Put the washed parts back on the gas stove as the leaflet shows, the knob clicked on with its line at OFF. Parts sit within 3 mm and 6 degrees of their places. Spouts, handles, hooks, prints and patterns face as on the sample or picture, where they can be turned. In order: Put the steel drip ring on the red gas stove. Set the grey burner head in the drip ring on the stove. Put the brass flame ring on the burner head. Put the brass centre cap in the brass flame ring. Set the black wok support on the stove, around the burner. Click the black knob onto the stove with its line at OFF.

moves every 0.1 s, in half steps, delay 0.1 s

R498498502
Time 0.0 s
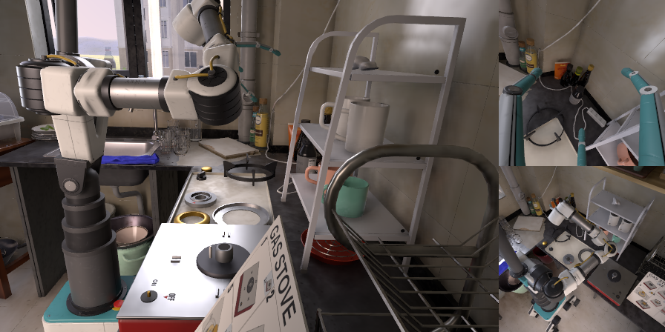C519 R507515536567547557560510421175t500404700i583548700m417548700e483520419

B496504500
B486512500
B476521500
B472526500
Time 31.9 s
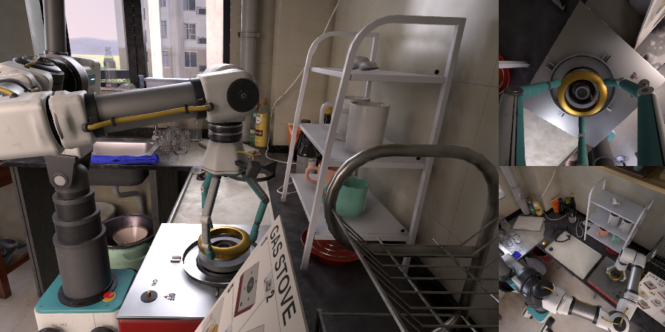C519 R491586389501600500401501486096t500447699i547528699m451528699e409525355

R500518502
R500520502
R498516502
R498512502m536475493
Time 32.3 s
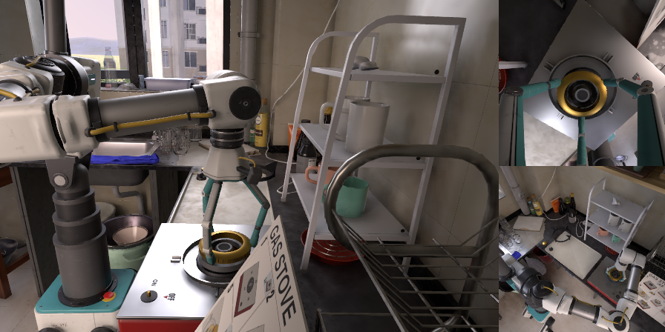C519 R491590389499600501401500486096t500447699i546527699m451527699e409526355

hold
hold
hold
R498496502
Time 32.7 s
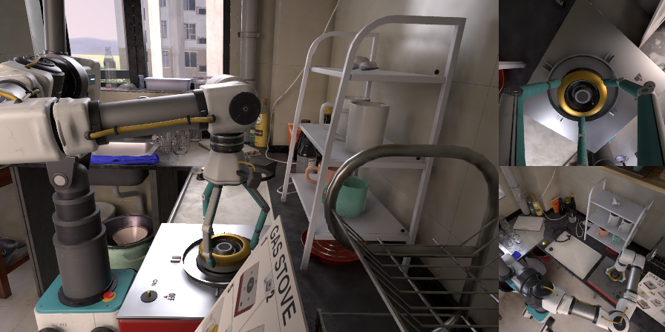C519 R491591389500600500401500486096t500447699i546527699m451528699e409526355

hold
Rt499527497i468478494
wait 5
Rt499519498i478485497m526482496
Rt500506500i494496500m508495500
Rt500499500i501500500m499500500
Rt500499500i501501500m499501500
Rt500499500i501501500m499501500
Rt500498500i502501500m498501500
Rt500493500i505503500m495502500
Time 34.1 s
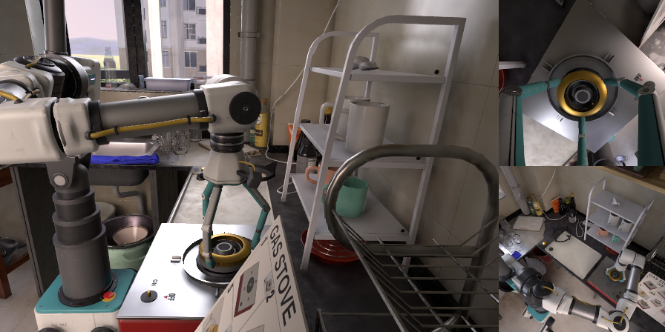C519 R491591389500600500401500486102t500443699i549529699m449529699e409526355

Ri505503500m495503500
Rm498502500
Rm501500500
R498494502t500500501i501500500
R498476502
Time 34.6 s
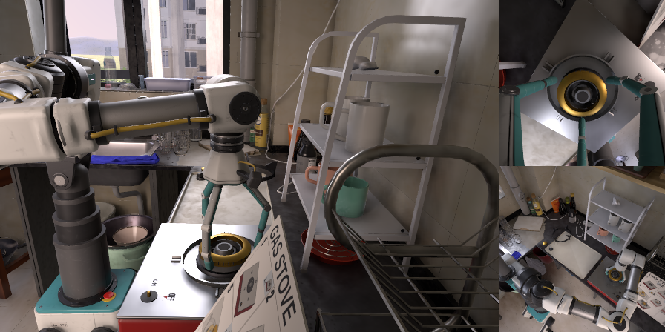C519 R491591389500600501401500486113t500437699i554531699m445532699e409526355

R496456512498500498500
R488438544498500494500
R481430582496500490500
R473436612494502484500
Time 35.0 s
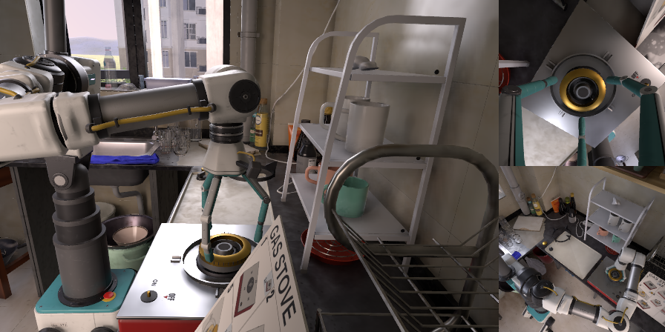C519 R491584393501600500401501486113t500437700i554531699m446531699e410525356

R471446630494502478500t500503500i497498500m503498500
R467458638496502474500t500508500i492495500m508496500
R467466640498502470500t500511500i489494500m510494500
R465472640502502468500t500511500i489494500m510494500
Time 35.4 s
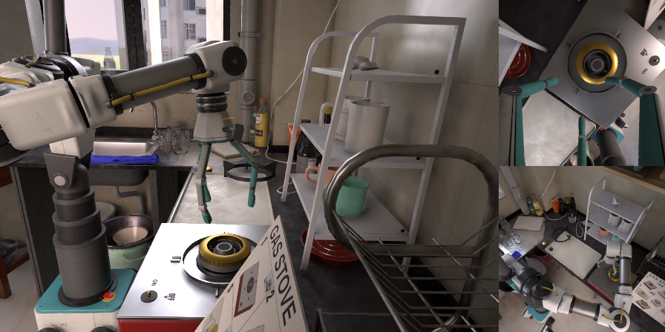C519 R487576413514599496402514487100t500443700i549528699m451528699e415525358

R465476640504502468500t500512500i489494500m510494500e538498518
R465478640508502468500t500512500i490494500m510494500
R465482640512502468500t500512500i490494500m510494500
R465484638516502468500t500502500i498499500m502499500
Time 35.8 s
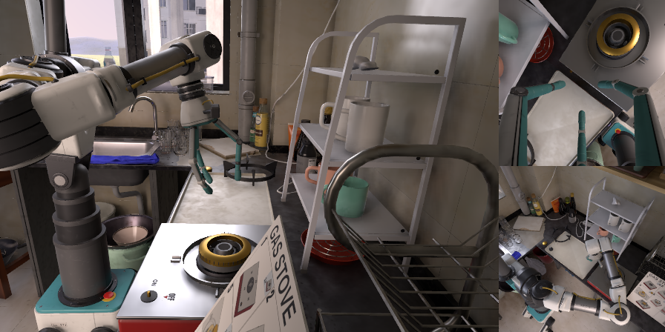C519 R483572436533595497406532489069t500459700i535520699m464521699e424525362

R465486636520500470500t500509498i489493498m511494498
R467488636524500472500t500504500i498499500m503499500
R467492636526498478500t500501500m501500500
R469496636526498484500t500510498i488493497m512493497
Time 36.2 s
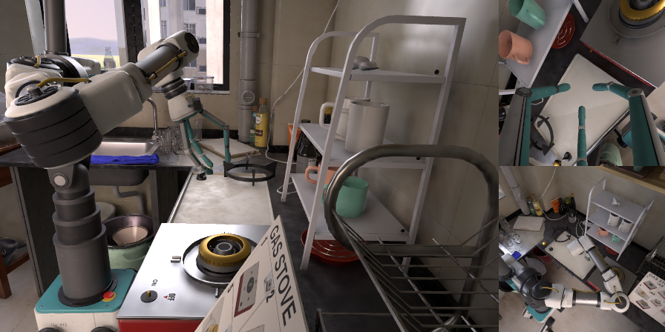C519 R479569459548587507413549494053t500467699i528516699m472517699e436528371

R469502636526498490500t500501500i500500501m501499500e574520572
R471506636524498498500m498501501
R473510636522498506500i507504502
R475516636518498514500
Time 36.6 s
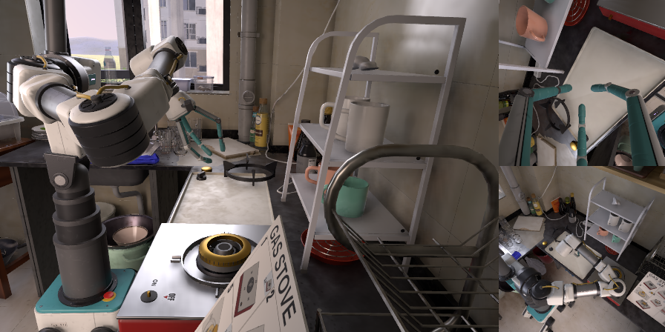C519 R475569482553583520416554500051t500468699i528516700m473516699e450531386

R477522636514498522500
R477524638508498526500
R479528640502498530500e561524632
R477532640496500532500
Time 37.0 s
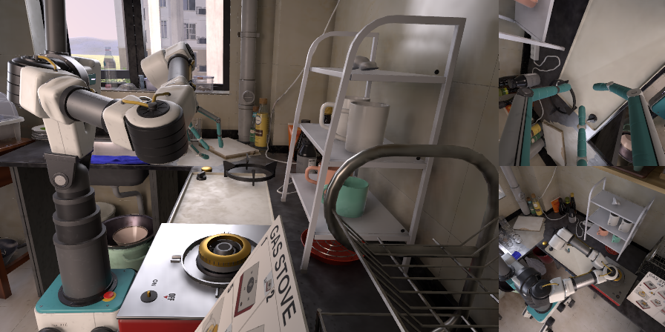C519 R471574505542587526410543503053t500467699i528516700m472516699e462536408

R479536640494502534500
R479538640490502532500
R477542640488502530500e525498648
R477544640484502528500e517484648
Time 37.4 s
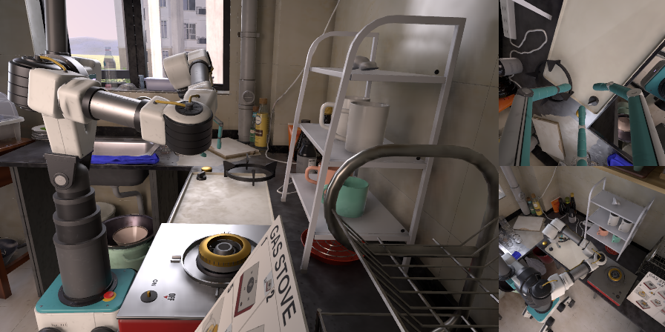C519 R466580528525594522403525503053t500467699i528516700m472516699e469538434

R479548640482504526500e505486652
R479552638480504524500
R479558636480502522500
R479564626482502518500
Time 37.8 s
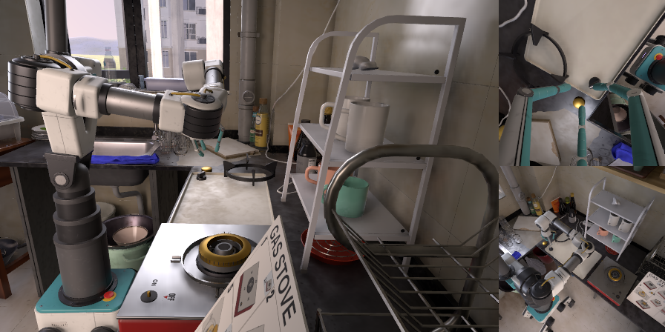C519 R462589550510599511400510503053t500467699i528516700m472516699e469537460

R481568612484502514500
R487562580488502510500
R490552550492502506500
R496532524
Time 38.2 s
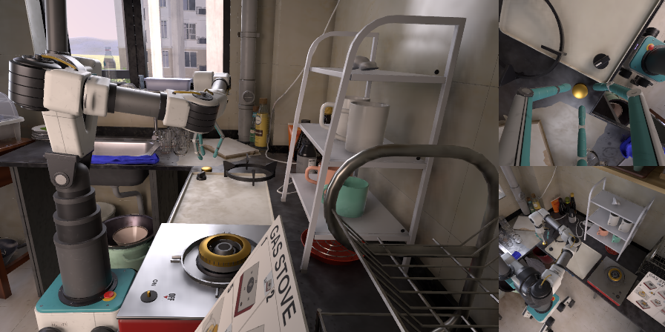C519 R459600567501600501400501503053t500467699i528516700m472516699e464539479

R496516510498500500500
hold
hold
hold
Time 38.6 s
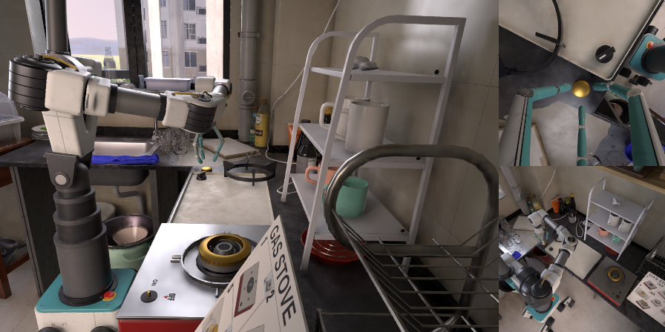C519 R459603569500600500400500503053t500467699i528516700m472516699e463540480

hold
hold
R500498498
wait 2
R498498498
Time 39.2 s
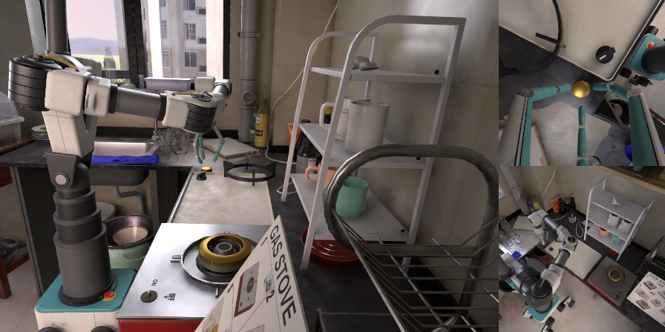C519 R459603568500600500400500503053t500467699i528516700m472516699e463540480

hold
hold
hold
R498512502
R500524504
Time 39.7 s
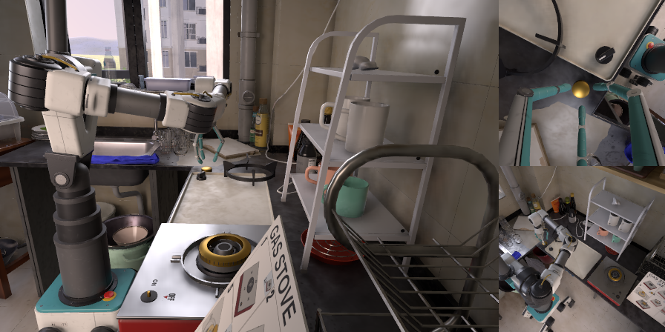C519 R459604568500600500400500503053t500467699i528516700m472516699e463540480

R500540504
R500546504
R500544502
R500532502
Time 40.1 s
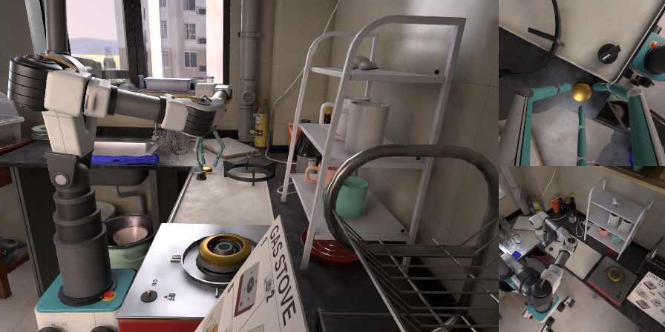C519 R459611569500600500400500503053t500467699i528516700m472516699e462544480

R498520502
R498508500
hold
hold
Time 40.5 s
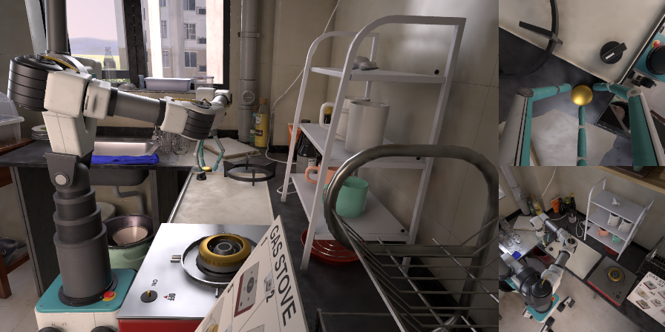C519 R459613569500600500400500503053t500467699i528516700m472516699e462545480

Rt500505500i495497500m504498500
hold
Rt500505500i495497500m504498500
Rt500501500i499499500m501499500
Rt500509498i489494497m511493497
Rt500517495i479488492m521487493
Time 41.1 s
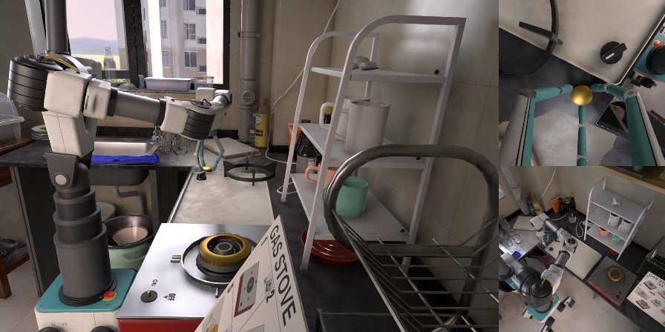C519 R459613569500600500400500503043t500472699i524514700m475515699e462545480

Rt500522493i472484489m528484490
hold
Ri474484490
Rt500519494
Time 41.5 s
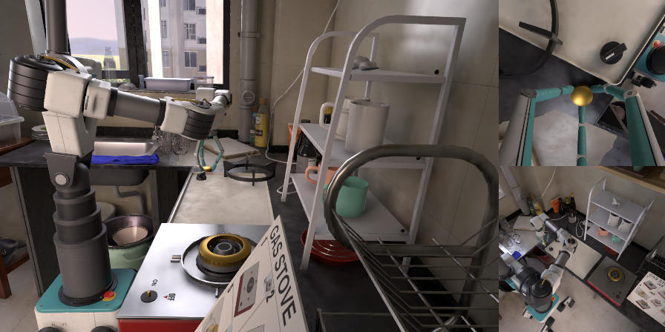C519 R459613569500600500400500503038t500475698i521513699m477514699e462545480

R498486500
R498466498
R502444480
R508426448
R513422414
